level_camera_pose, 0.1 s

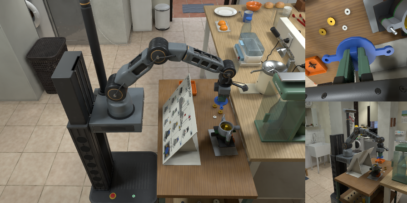R 329 880 939, 1 100 1, -16 1 -99, 11. Base. Camera 1964, -3 69 73, 100 4 0
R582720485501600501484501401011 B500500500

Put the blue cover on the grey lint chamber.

R583717469501600500493500400000
